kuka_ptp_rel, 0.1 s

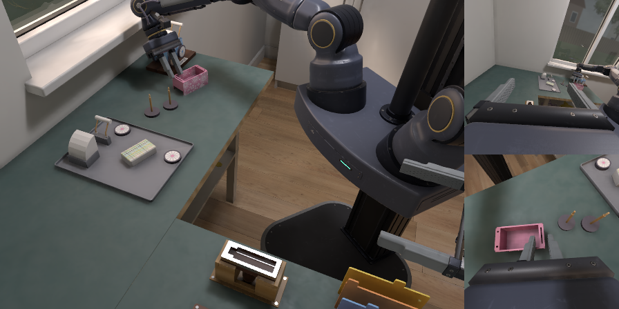R joints 70 67 60 48 134 -102 -137, 391 -538 67, -19 56 -81, 95 32 0, 25. L joints 65 11 14 110 63 91 54, 386 328 359, 57 -82 -7, -81 -57 15, 110. Torso joints 530. Camera 721 499 724, -34 -64 -69, -89 45 3

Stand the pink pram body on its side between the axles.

R: PTP_REL {A1 0.65, A2 0.21, A3 -0.04, A4 1.58, A5 -0.11, A6 1.20, A7 0.49}
